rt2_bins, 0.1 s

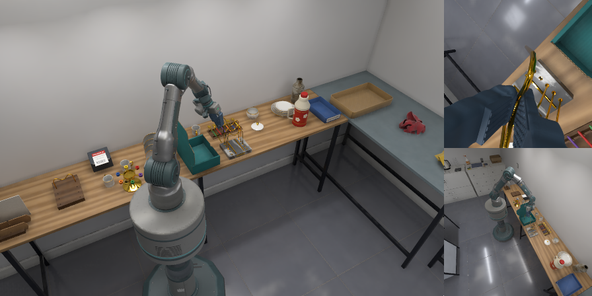R 513 -277 1067, -12 -40 -91, 62 68 -39, 4. Base. Camera -983 -197 2283, 73 -4 -68, -7 -100 -1

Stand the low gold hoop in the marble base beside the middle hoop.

0 132 114 115 138 124 113 255 128 128 128
